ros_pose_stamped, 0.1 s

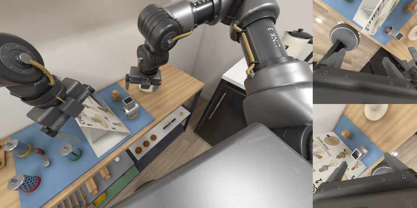R 508 -151 256, 40 11 -91, -28 -93 -24, 110. L 374 59 326, 2 -20 -98, 61 -78 18, 110. Base. Camera 119 -34 630, 57 -28 -77, -45 -90 0
right_pose: {position: {x: 0.5080, y: -0.1513, z: 0.2563}, orientation: {x: -0.963, y: 0.166, z: -0.192, w: 0.091}}
right_gripper: {position: 0.1100}
left_pose: {position: {x: 0.3737, y: 0.0590, z: 0.3260}, orientation: {x: 0.942, y: 0.319, z: -0.023, w: 0.101}}
left_gripper: {position: 0.1100}
base: {forward: 0.0000, left: 0.0000, turn_left: 0.000}

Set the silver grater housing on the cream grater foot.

right_pose: {position: {x: 0.5097, y: -0.1366, z: 0.2451}, orientation: {x: -0.970, y: 0.095, z: -0.209, w: 0.079}}
right_gripper: {position: 0.0830}
left_pose: {position: {x: 0.3736, y: 0.0590, z: 0.3261}, orientation: {x: 0.942, y: 0.319, z: -0.023, w: 0.101}}
